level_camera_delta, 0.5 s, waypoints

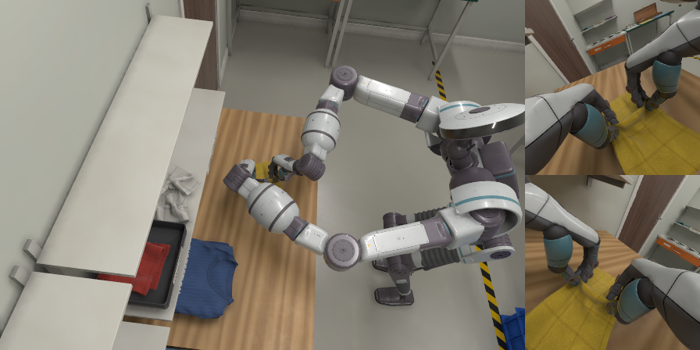R 146 1368 972, -20 98 -2, -43 -7 90, 0, tips 23 52 151, 31 71 154, 6 72 153. L 45 1366 946, 18 98 7, 4 6 -100, 0, tips 23 -52 151, 31 -70 153, 6 -68 152. Base. Camera 2194, 5 81 58, 100 -7 0

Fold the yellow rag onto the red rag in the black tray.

R512435501504487500500t501517493i499486495m500497499 L514436490504488501500t501483493i499515495m500504499 B500500500
